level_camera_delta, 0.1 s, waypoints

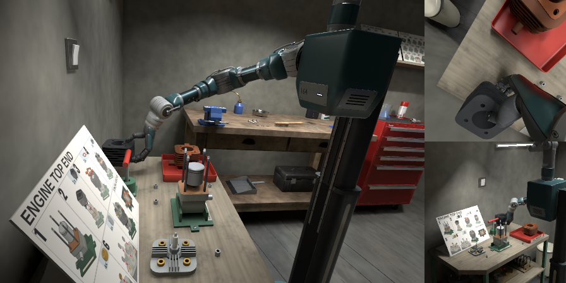R -297 367 916, -86 48 -18, 47 88 10, 50, tips 17 21 124, 21 86 125, 4 86 125, -13 87 122, -28 77 109. Base. Camera 1265, 4 30 95, 99 -12 0

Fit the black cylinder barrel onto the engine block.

R499462494500486502486t500529492i500475497m500483498r500496499l500500500 B500500500
